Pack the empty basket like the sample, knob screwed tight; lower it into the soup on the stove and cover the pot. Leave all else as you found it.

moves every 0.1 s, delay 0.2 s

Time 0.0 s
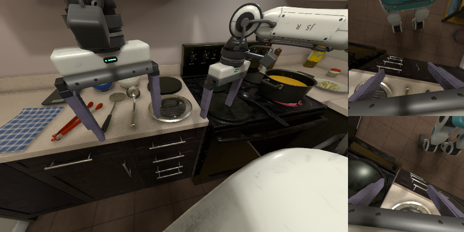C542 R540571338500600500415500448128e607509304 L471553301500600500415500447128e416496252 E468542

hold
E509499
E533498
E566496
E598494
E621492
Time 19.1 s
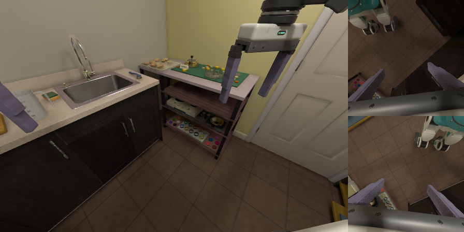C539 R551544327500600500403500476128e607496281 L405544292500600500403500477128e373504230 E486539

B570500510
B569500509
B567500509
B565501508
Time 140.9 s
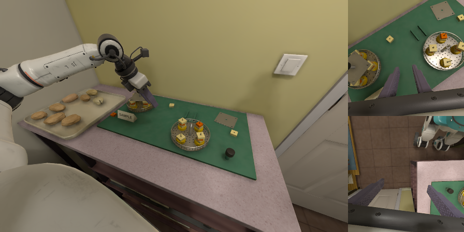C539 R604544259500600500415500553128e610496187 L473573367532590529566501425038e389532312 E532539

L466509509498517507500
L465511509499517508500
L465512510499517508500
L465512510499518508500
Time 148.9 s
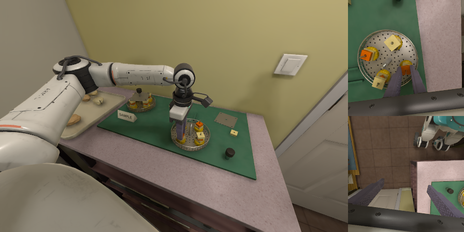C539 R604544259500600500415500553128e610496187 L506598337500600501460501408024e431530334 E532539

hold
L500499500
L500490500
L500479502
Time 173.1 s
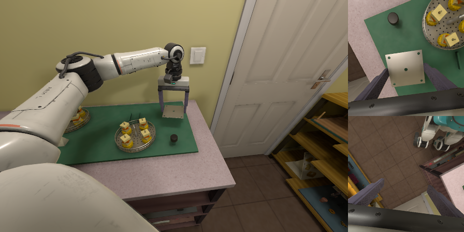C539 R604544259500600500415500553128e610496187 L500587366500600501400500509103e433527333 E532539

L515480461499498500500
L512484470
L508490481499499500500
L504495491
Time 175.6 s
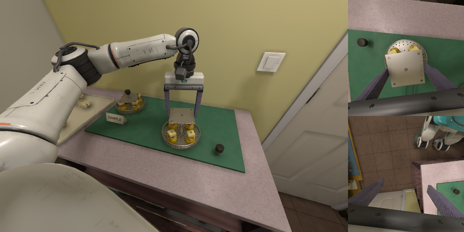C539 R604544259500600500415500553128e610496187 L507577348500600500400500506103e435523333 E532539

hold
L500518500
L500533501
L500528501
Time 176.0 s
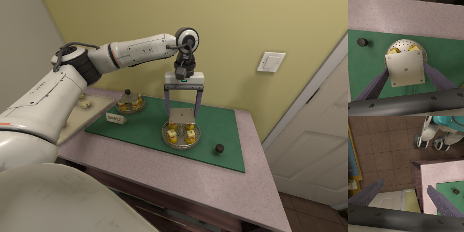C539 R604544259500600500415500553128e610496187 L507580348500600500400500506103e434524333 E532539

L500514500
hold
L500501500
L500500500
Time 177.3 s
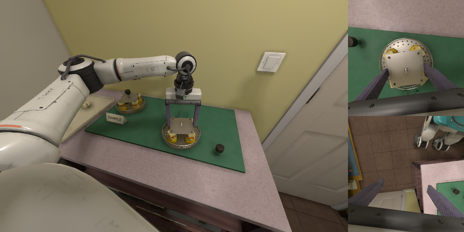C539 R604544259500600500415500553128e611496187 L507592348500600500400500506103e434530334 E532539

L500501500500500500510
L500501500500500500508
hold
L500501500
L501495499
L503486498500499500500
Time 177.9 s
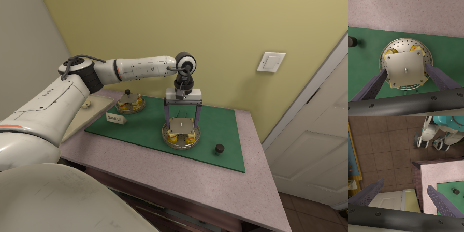C539 R604544259500600500415500553128e611496187 L507593348500600500400500506111e434530334 E532539

L512484492500494500500
L525488482500488500500
L534495475500484500500
L536501473500482500500e534495500
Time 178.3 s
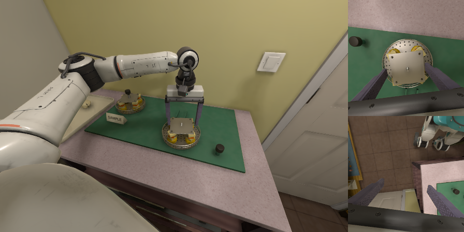C539 R604544259500600500415500553128e611496187 L511588345500600500400500499111e439527334 E532539

L536504473500481500500e534494498
L537505473500481499500
L538505473500482499500
L537505473500482500500
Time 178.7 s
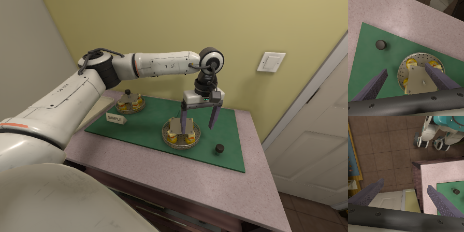C539 R604544259500600500415500553128e611496187 L527588333500600500404500472111e454525333 E532539

L532504477500484500500
L524503482500488499500
L514502489500493499500
L505501496
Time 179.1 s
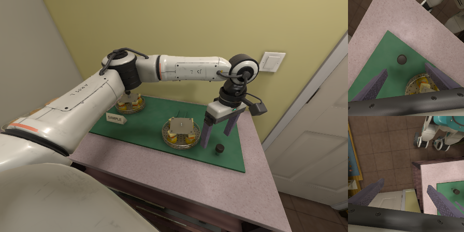C539 R604544259500600500415500553128e610496187 L542590322499600500414499449111e468525330 E532539

hold
hold
hold
L500505500
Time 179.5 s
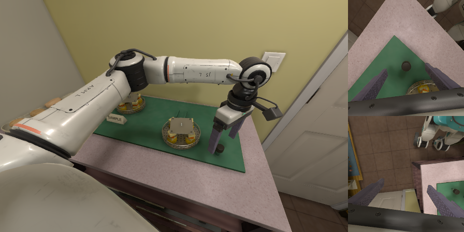C539 R604544259500600500415500553128e610496187 L544590320500600500416500445111e470525329 E532539

L500511499499500499500
L500516499
L500517499
L500515499
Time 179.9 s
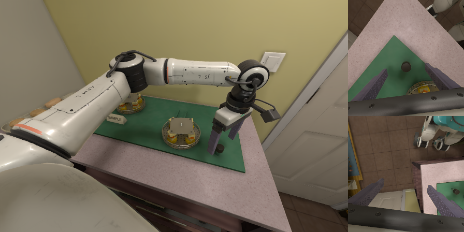C539 R604544259500600500415500553128e610496187 L544593320500600500416500445111e469527330 E532539

L500512500
L500507501
hold
hold
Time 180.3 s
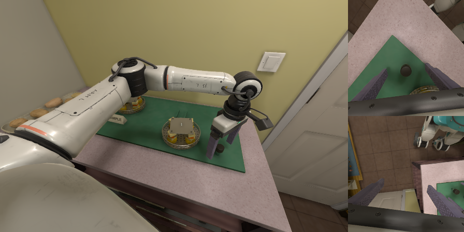C539 R604544259500600500415500553128e610496187 L544600320501600499416500445111e469530330 E532539

hold
L500499500500500500460
L500499500500500500460
L500500500500500500460
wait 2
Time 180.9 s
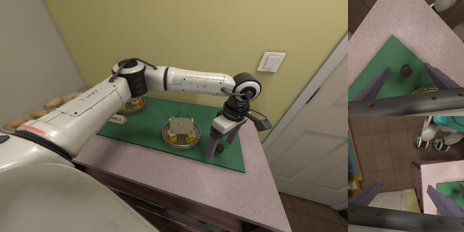C539 R604544259500600500415500553128e610496187 L544600320501600499416500445111e469530330 E532539

L500500500500500500460
L500500500500500500460
L500500500500500500460
L500500500500500500460
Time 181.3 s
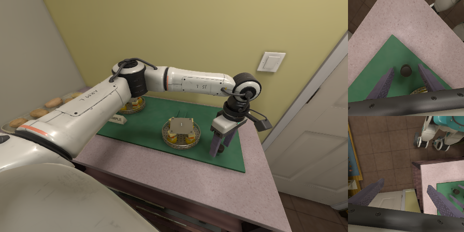C539 R604544259500600500415500553128e610496187 L544600320501600499416500445071e469530330 E532539

L500500500500500500467
hold
hold
hold
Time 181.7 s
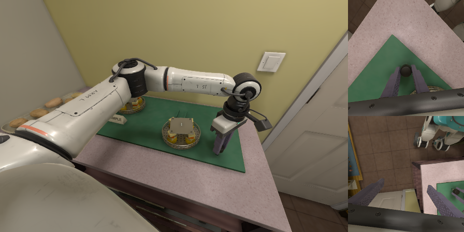C539 R604544259500600500415500553128e610496187 L544600320501600499416500445031e469530330 E532539

L500500500500500500495
hold
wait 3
L499496500
L498488501500499500500
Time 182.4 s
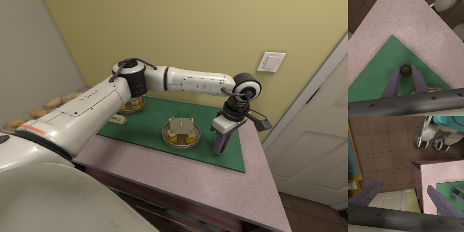C539 R604544259500600500415500553128e610496187 L544600320501600499416500445030e469530330 E532539

L491480507500495500500
L480475515500490500500
L472475521500486500500
L468477523500484501500
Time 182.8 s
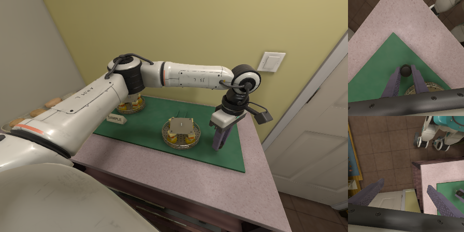C539 R604544259500600500415500553128e610496187 L541594322501600500419500441030e467528331 E532539

L467479523500483501500
L467479524500483501500e469487501
L467479525500483501500
L467479525500483500500
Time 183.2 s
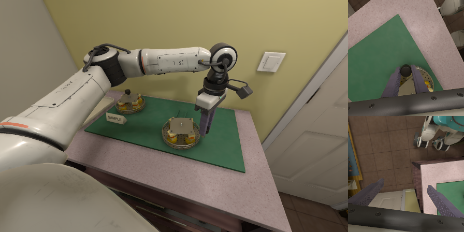C539 R604544259500600500415500553128e610496187 L525582334501600500439500421030e450522333 E532539

L467481524500483500500
L468484524500484501500
L475493519500487501500
L486506511500492501500
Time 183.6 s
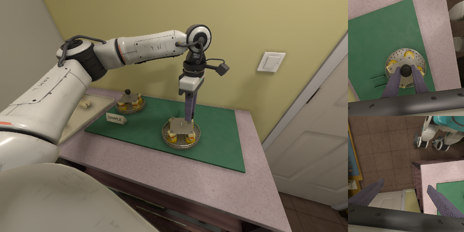C539 R604544259500600500415500553128e611496187 L513575343501600500459500409030e440520333 E532539

L494511504
L499507501
hold
hold
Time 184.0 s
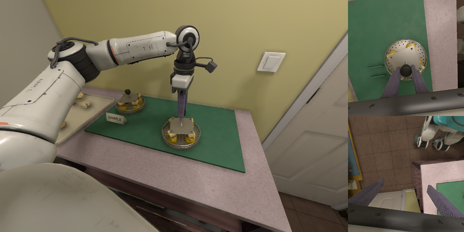C539 R604544259500600500415500553128e610496187 L507576348500600500468500405030e435521332 E532539

hold
L500504500
L499508500
L499509500
L500508500
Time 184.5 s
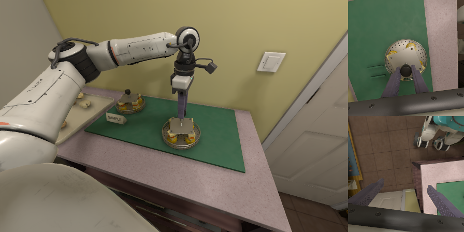C539 R604544259500600500415500553128e610496187 L507578348500600500468500405030e434522333 E532539

hold
L500502500
hold
hold
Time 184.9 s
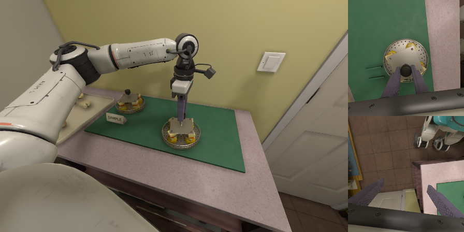C539 R604544259500600500415500553128e610496187 L507581348500600500468500405030e434522333 E532539

R494504507502499500460 L500504500500500500490
R486510516505497499460 L500509500500503500500
R478516526507494498460 L500507500500522500500
R471520534510493498500e499497513 L500502500500543500500
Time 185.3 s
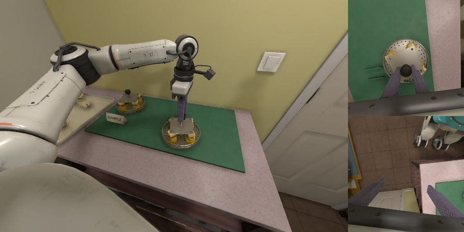C539 R602546262501600504414499552128e611497188 L507583348500600500466500406030e434523333 E532539

R468522539511493498460e498496515 L500503500500552500500
R466523540512492498460e498498519 L500503500500553500500
R466523540512492498460e497498521 L500503500500553500500
R466522540512492498469e496497523 L500503500500554500500
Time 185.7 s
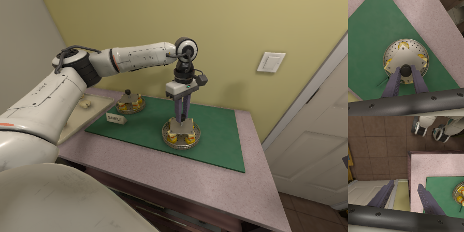C539 R590555277504599516410496543060e610495193 L507583348500600500418500442030e434525333 E532539

R466522541512492498500e495498526 L499503500500554500500
R466522540512492498500e493499529 L499503500500554500500
R466522540512492498500e491499531 L499503500500554500500
R466521541512492498500e489499533 L499503500500554500500
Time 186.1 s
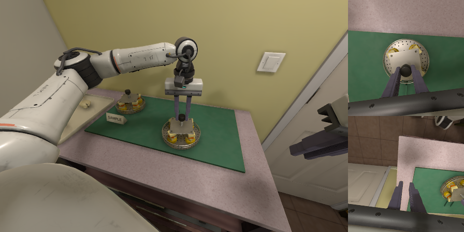C539 R573566296504593535404494529019e607494208 L507583348500600500404500529030e434526334 E532539

R466522540512492498500e487501535 L499503500500554500500
R466522540513492498500e485503536 L499503500500550500500
R465521540513492498500 L499503500500531500500
R465521540512492497500 L499503500500511500500
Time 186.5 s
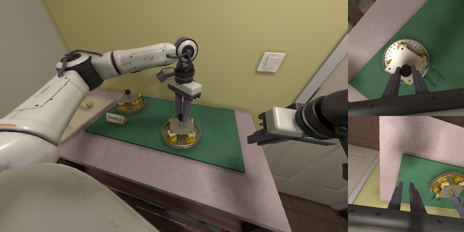C539 R559576314503586552401493516019e601494224 L507583348500600500454500589030e434527334 E532539

R466521540512492497500
R466521540512492498500
R465521540512492498500
R466520539512492498500
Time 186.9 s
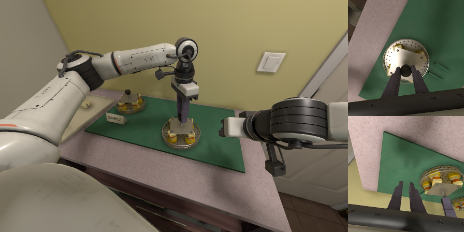C539 R543585331499576565400496503019e593501241 L507583348500600500462500593030e434528334 E532539

R472520535510493498500
R479520530508495498500
R489518522505498499500
R497516515
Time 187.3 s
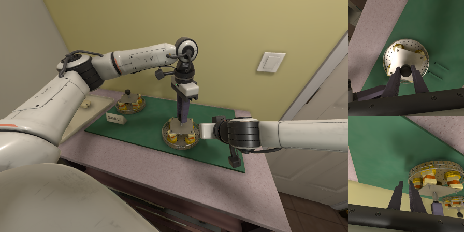C539 R530594346494566575400500492019e586514254 L507583348500600500462500593030e434528334 E532539

R500515511501500500500e496512506
R500513509e495508505
R500508505e498507503
Re501502500
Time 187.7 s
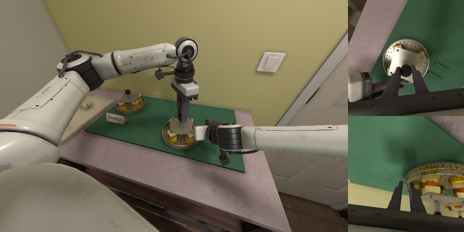C539 R529600351493565576400500491019e584519257 L507583348500600500462500593030e434528334 E532539

hold
hold
R500500501500500500482 L499503500500500500510
hold
hold
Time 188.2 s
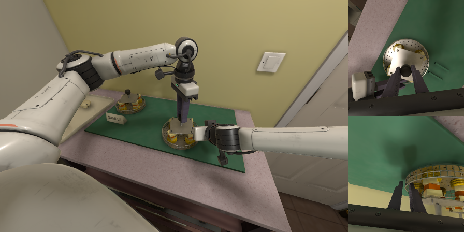C539 R529601352493565576400500491019e583520258 L507583348500600500462500593030e434528334 E532539

hold
hold
hold
L500499500500496500500
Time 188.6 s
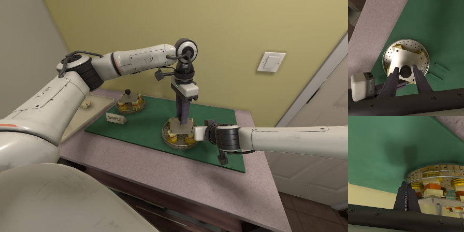C539 R530601352494565576400500492003e583520258 L507584348500600500462500593040e434528334 E532539

L500499500500477500500
L500500500500457500500
L500500500500448500500e499495499
L500500500500446500500
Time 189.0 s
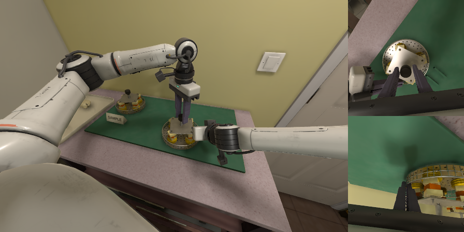C539 R529602352494565576400500492003e583520258 L507583348500600500433500575040e434528334 E532539

L500500500500446500500
L500500500500446500500
L500500500500446500500
L500500499500446500500e500494499
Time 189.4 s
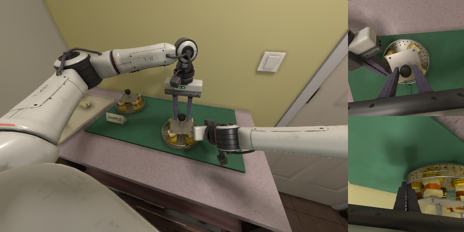C539 R529601352494565576400500492003e583520258 L507583348500600500401500512040e434526333 E532539

L500500499500446500500
L500500500500446500500
L500500500500446500500
L500500500500446499500
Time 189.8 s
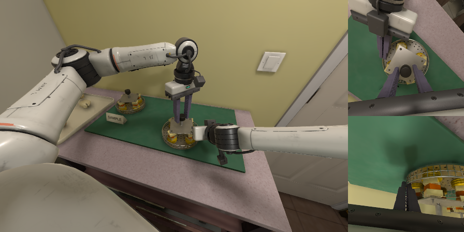C539 R530601352494565576400500492003e583520258 L507583348500600500431500428040e434524333 E532539

L500500500500446499500e499495499
L500500500500446500500
L501500500500446500500
L500500500500446500500
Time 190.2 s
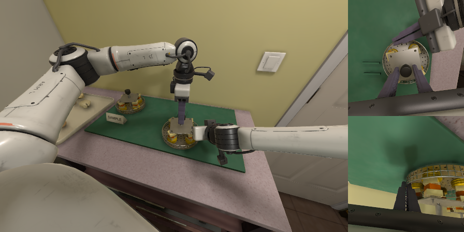C539 R530601352494565576400500492003e583520258 L507583348500600500506500400040e434522333 E532539

L500500500500446500500
L500500500500446500500e500494499
L500500500500446500500
L500500500500446500500
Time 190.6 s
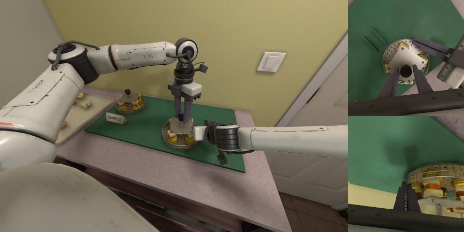C539 R529601352494565576400500492003e583520258 L507583348500600500578500437040e434521332 E532539

L500500500500446500500
L500499500500446500500
L500500500500446500500e500493498
L500500500500446500500
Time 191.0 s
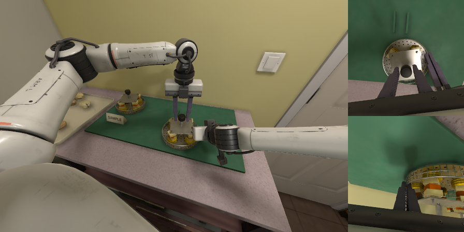C539 R529602352494565576400500492003e583520258 L507583348500600500599500514040e434520332 E532539

L500500500500446500500
L500500499500446500500
L500500499500446500500
L500500500500449500500e501493498
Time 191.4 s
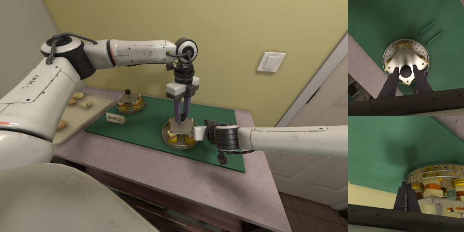C539 R529601352494565576400500492003e583520258 L507583348500600500556500583040e434517331 E532539

L500500500500468500500
hold
hold
hold
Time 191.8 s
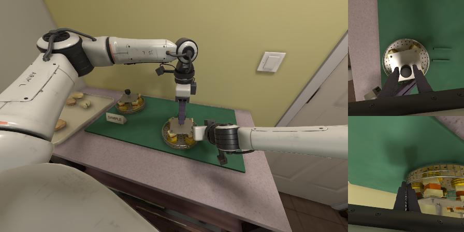C539 R529601352494565576400500492003e583520258 L507583348500600500511500599040e434515331 E532539

L499500500500500500478
hold
L500500500
hold
hold
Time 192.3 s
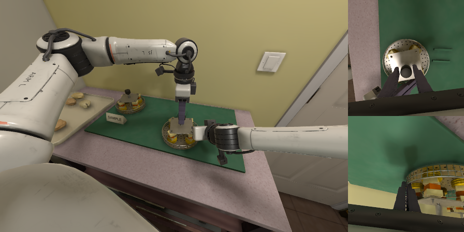C539 R530601352494565576400500492003e583520258 L507583348500600500511500599040e434515331 E532539

hold
L500500500500513500500
L500500500500534500500
L500500500500549500500
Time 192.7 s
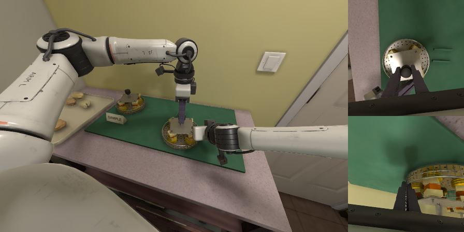C539 R530601352494565576400500492003e583520258 L507583348500600500514500599029e434516331 E532539

L500500500500553500500
L500500500500554500500
L500500500500554500500e501502501
L500500499500554500500
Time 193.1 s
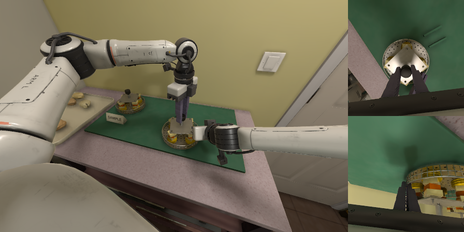C539 R529601352494565576400500492003e583520258 L507583348500600500576500565029e433519332 E532539

L500500499500554500500
L500500500500554500500
L500500500500554500500
L500500500500554500500
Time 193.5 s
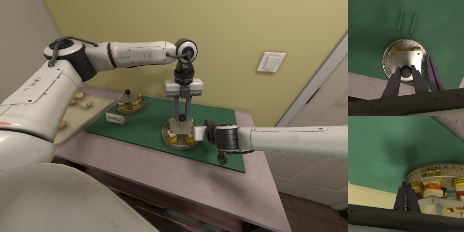C539 R529602352494565576400500492003e583520258 L507584348500600500599500488029e434520332 E532539

L499500500500554500500e500501500
L499500500501554500500
L499500500501554500500
L499500500500554500500
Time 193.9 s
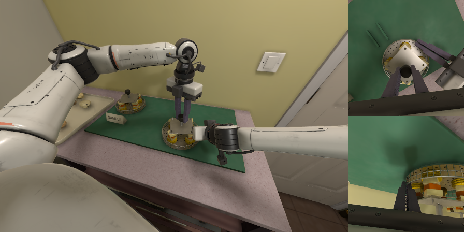C539 R529601352494565576400500492003e583520258 L507583348500600500559500419029e434522332 E532539

L499500500500554500500
L499500501501554500500
L499500501500554500500e499501500
L499500501500554500500
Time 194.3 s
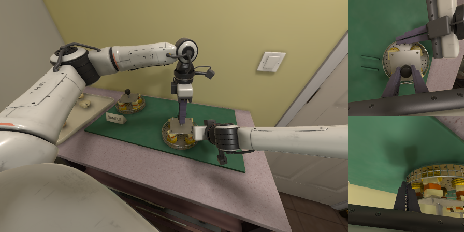C539 R529601352494565576400500492003e583520258 L507583348500600500481500402029e434524333 E532539

L499500501500554500500
L500500501500554500500
L500500501500554499500
L500500501500554499500e498501500
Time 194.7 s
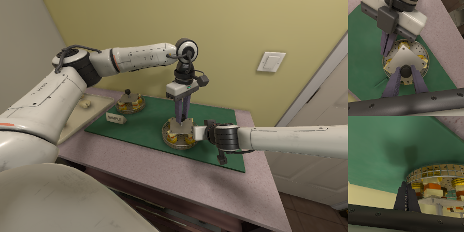C539 R529601352494565576400500492003e583520258 L507583347500600500415500448029e434525333 E532539

R500500499 L500500501500554500500
L500500501500554500500
L500500501500554500500
L500500501500554500500
